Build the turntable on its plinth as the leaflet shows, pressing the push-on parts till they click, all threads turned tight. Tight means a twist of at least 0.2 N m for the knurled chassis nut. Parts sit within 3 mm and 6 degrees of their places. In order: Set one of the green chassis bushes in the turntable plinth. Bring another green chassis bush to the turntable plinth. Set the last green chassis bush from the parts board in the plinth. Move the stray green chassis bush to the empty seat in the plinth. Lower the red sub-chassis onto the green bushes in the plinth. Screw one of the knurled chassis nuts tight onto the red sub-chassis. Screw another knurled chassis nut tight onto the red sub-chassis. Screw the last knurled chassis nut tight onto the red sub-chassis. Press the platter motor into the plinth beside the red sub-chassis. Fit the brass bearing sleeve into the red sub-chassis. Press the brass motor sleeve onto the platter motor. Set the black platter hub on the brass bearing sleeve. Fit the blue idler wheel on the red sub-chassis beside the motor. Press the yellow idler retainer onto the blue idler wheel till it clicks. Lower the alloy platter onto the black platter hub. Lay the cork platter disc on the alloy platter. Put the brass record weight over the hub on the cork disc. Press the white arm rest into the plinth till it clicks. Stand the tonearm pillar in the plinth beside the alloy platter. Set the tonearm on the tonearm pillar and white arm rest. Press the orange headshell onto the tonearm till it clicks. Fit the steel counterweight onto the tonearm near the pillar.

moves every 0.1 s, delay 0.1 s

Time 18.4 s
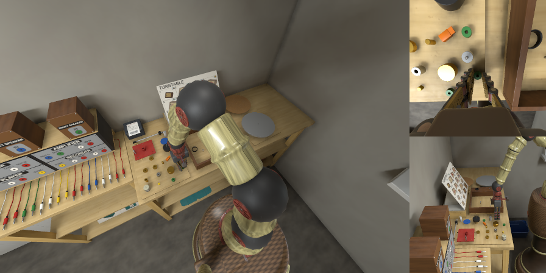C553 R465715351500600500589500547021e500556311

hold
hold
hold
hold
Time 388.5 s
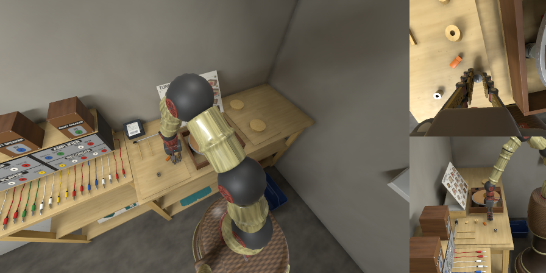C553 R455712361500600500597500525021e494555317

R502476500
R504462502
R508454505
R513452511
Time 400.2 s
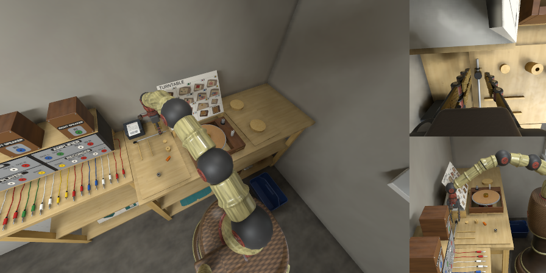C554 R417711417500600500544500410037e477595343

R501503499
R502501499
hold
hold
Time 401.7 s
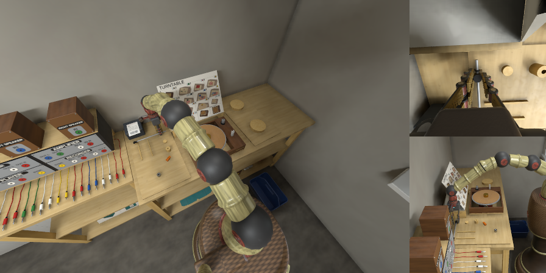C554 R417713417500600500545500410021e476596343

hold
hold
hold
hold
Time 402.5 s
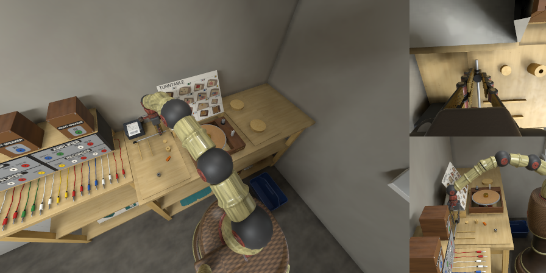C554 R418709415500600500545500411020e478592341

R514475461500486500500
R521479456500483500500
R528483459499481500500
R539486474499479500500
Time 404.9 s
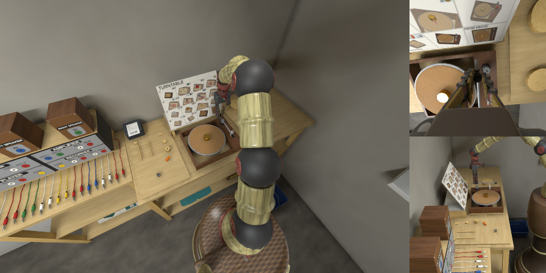C554 R528679431499600500590501543020e534559339

R512508504
R502507499
R499504498
R499501498
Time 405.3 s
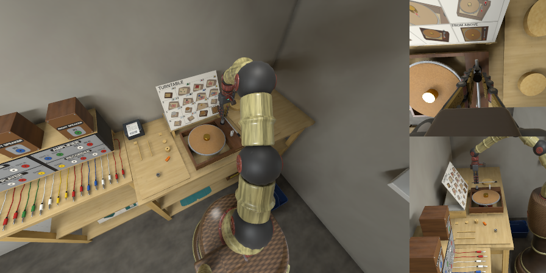C554 R532683433500600500589500545020e536561341

R500500498
R500499499
hold
hold
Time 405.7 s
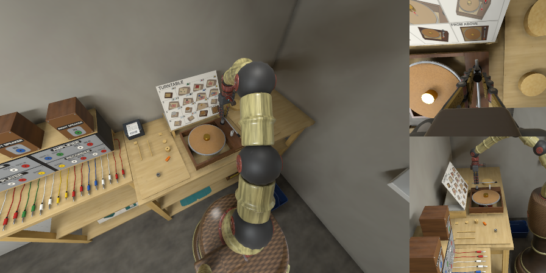C554 R532683433500600500589500545020e536561341

hold
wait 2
R499498498
R497498498
Re497498506
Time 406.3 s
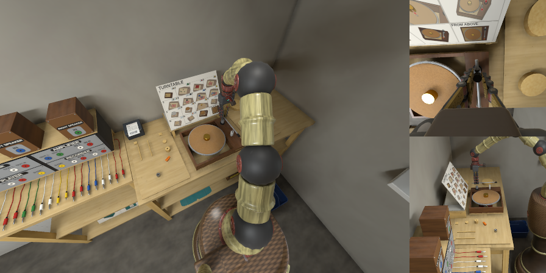C554 R531683433500600500589500545020e536561341

Re498498506
Re498498506
Re498498506
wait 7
R500502498500501500500
R501507498
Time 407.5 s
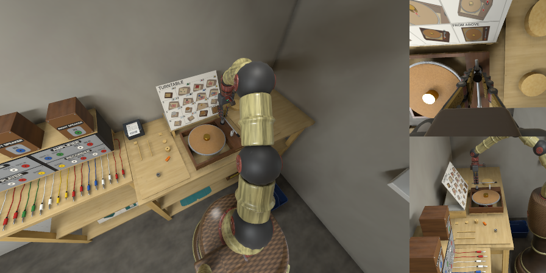C554 R531683433500600500589500545020e536562342

R501508498
R500505498
R499503498
R499502498
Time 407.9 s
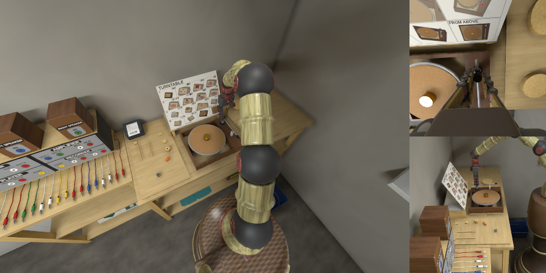C554 R531687432500600500590500544020e536563342

hold
R500499499
hold
hold
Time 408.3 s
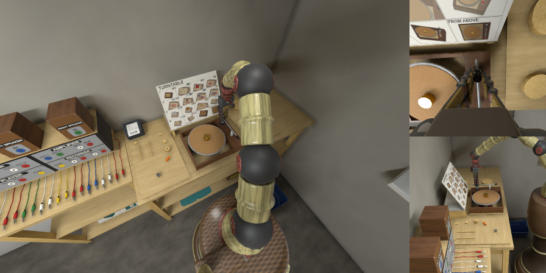C554 R531688432500600500590500544020e536563343

R499502498
R499506498
hold
R500500499
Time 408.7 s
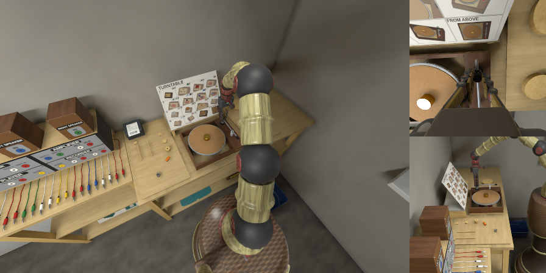C554 R531690432500600500590500544020e536564344

hold
hold
R499499498500500500511
hold
hold
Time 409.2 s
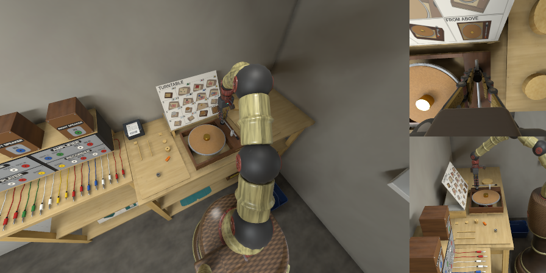C554 R531690432500600500590500544020e536564344

R500499499
R500499499
hold
hold
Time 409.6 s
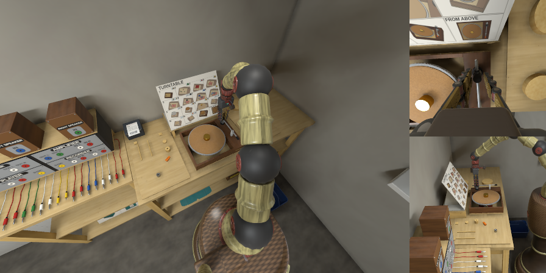C554 R531690432500600500590500544031e536564344

hold
R499494498
R499488499
R500483499
R500483498
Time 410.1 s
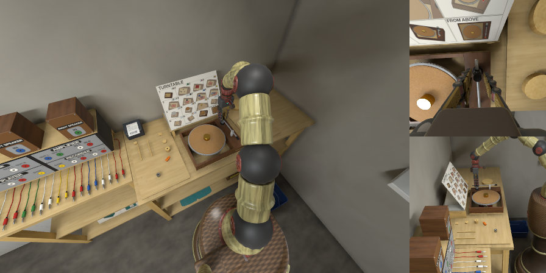C554 R531687432500600500590500544031e536563342

R500487498
R499492499
hold
hold
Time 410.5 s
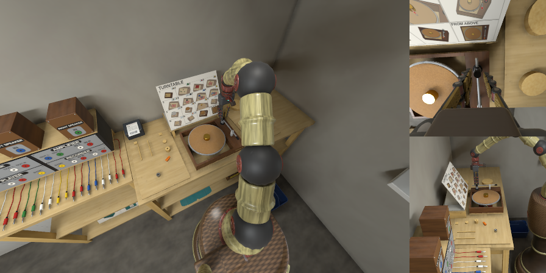C554 R531683433500600500590500544031e536561342

hold
R496490495
R490483491501499500500
R479484484501490500500
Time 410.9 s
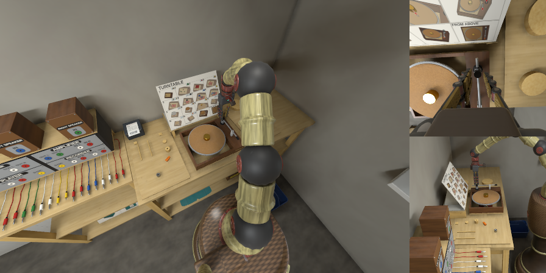C554 R530681431500600500590500544031e535559338

R470492477500481500500
R463499473500474500500
R460503471500471500500
R459506469499471500500
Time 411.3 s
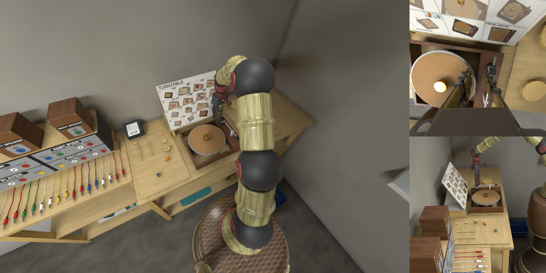C554 R517679422500600501572500570031e529554332

R458507469499472500500
R458507469500472500500
R459507469500472500500
R459507469499473501500
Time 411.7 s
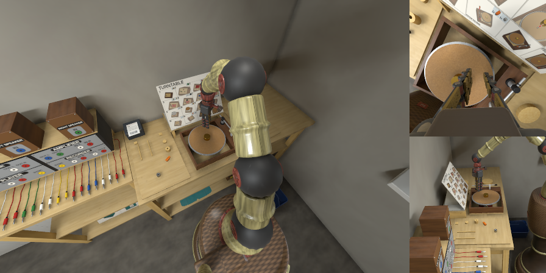C554 R499683409501600501536499593031e520551326

R459507469499473501500
R459507469500473501500
R459507470500473501500
R460507469499473500500
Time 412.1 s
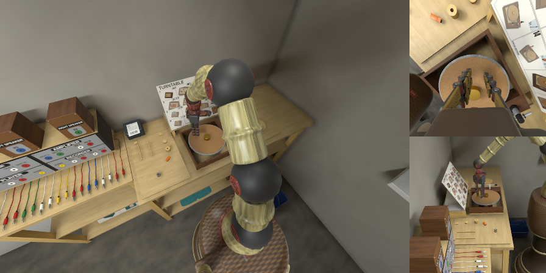C553 R481687396501600501495499600031e512550321

R459508470499472500500
R459508470500472501500
R460508470500473501500
R461507470499472501500
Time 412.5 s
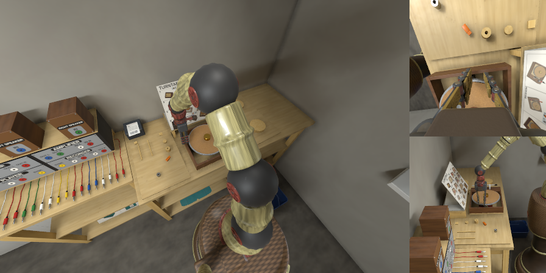C553 R463691382501600501455500589031e503551316

R461509470499471501500
R464513473499470501500
R468517476499471501500
R475523481500481501500
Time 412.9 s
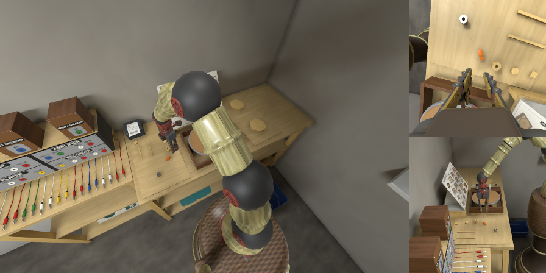C553 R446696370501600500421501561031e494554314

R482528485
R490524491
R497516497
R501508500
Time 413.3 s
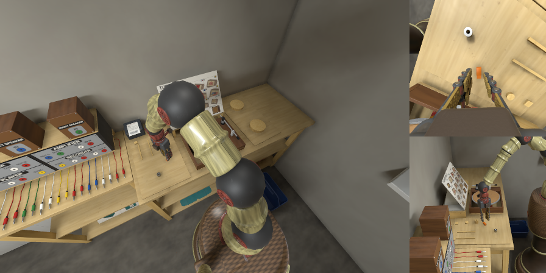C553 R439707365501600501414501552031e488560316

R502505499
R502502499500500501500
hold
hold
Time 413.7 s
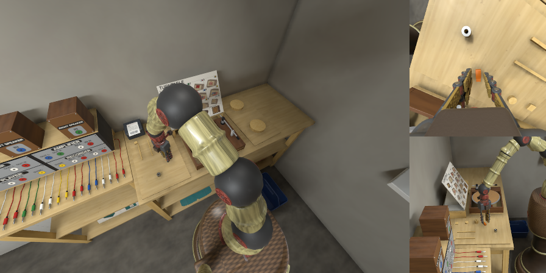C553 R439710365500600500414500552031e487561316

R501499499
hold
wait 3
R502498500
R503498501
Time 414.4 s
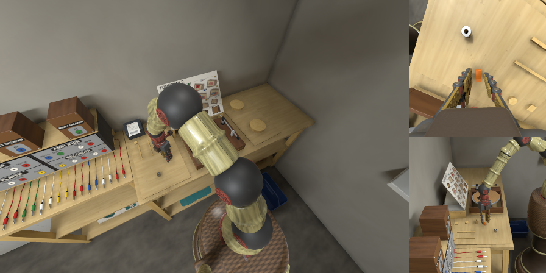C553 R439710365500600500414500552031e487561316

hold
hold
hold
R501504501500501500500
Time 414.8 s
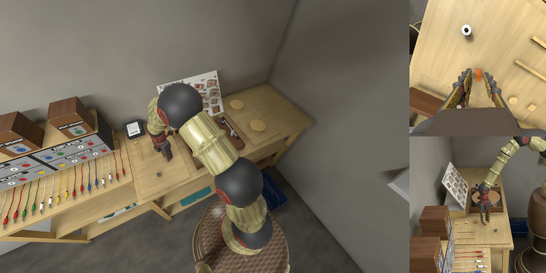C553 R439710365500600500414500552031e487561316

R501510502500502500500
R502510501
R501506501
R501502500
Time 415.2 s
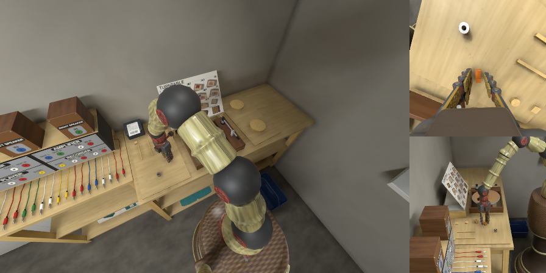C553 R439714366500600500415500553031e486564318

R501500499
hold
hold
hold
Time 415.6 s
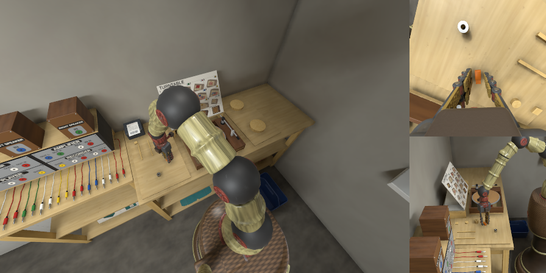C553 R439715366500600500415500553031e486564319

hold
R500498499
R500498498
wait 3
R501498500500500500469
hold
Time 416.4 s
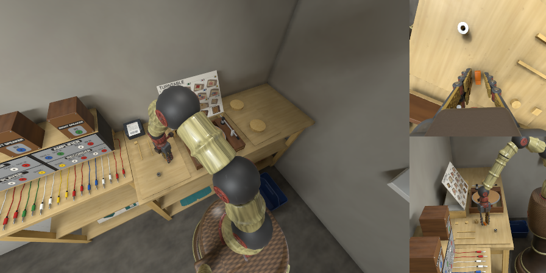C553 R439715365500600500415500553031e485564318

hold
hold
hold
hold
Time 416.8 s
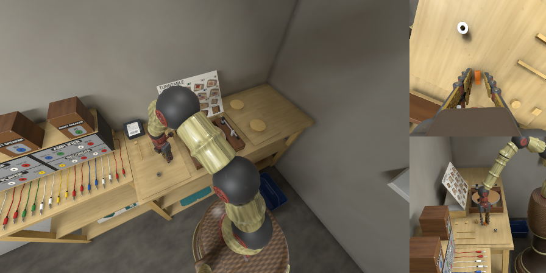C553 R439715366500600500415500553026e485564318

hold
hold
hold
hold
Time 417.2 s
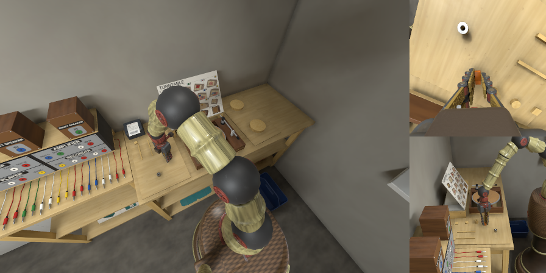C553 R439715366500600500415500553016e485564318

hold
hold
hold
hold
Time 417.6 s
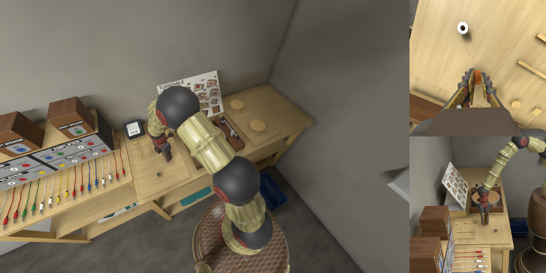C553 R439715366500600500415500553015e485564318

R502487500
R505475500
R513463502
R523458504499504500500
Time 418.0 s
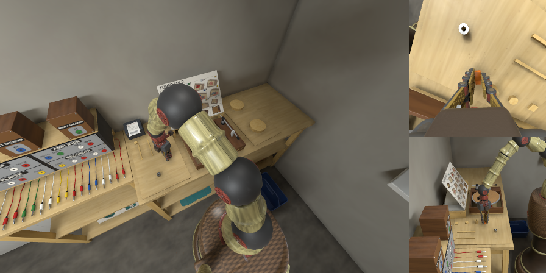C553 R440708366500600501415500553015e490558315

R533462507499515500500
R541471509500527500500
R547480511500531499500
R550485512500530499500
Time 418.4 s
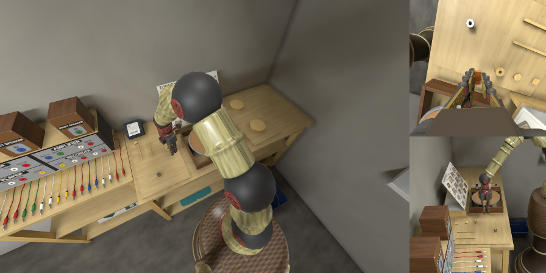C553 R454694370499600501433499574015e503549312

R552489512500529499500
R553489511500528499500
R554489511500528499500
R554490511500528499500
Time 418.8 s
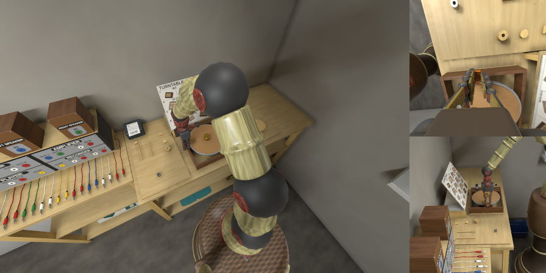C553 R476689375499600500470500595015e514545311

R553490512500528499500
R553490512500527499500
R553489512500527499500
R554490512500528499500
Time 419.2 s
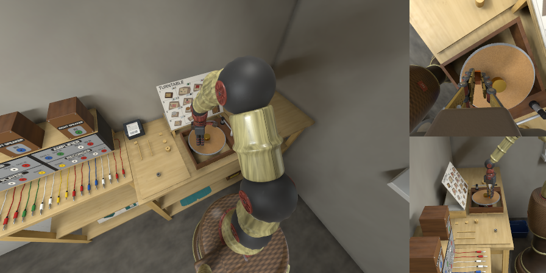C553 R498685380499600500511500599015e525542310

R554490512500528499500
R553490512500528499500
R553490512500528499500
R552490512500528499500
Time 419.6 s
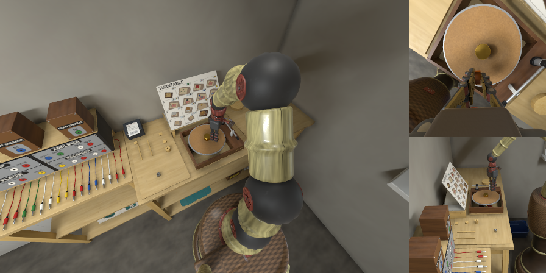C553 R521681386499600500550501586015e534541310

R552491511500530498500
R550492511500531498500
R545496509500526499500
R537500508500519499500
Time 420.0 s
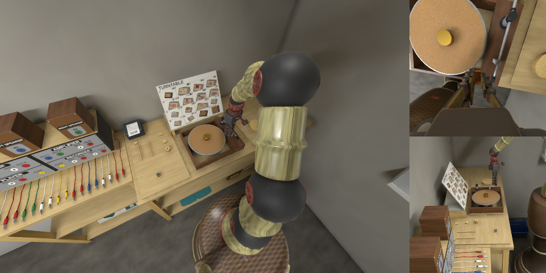C553 R542678391499600500582501557015e541542312

R524505505500511499500
R513508503
R505508500
R500505498
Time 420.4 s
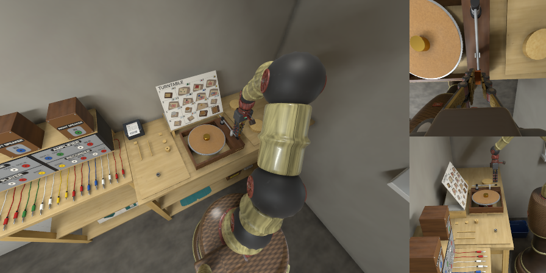C553 R552681394500600500589501545015e544544315

R499502498
R500501498
hold
hold
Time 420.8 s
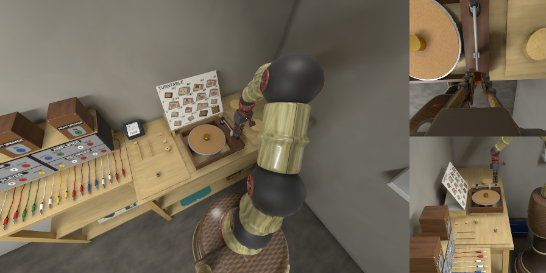C553 R552683394500600500589500545015e544544316

R499498499
hold
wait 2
R499498498
R498498498
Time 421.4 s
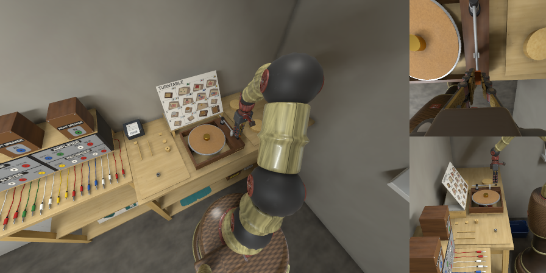C553 R552683394500600500589500545015e544544316

hold
hold
R499499498
hold
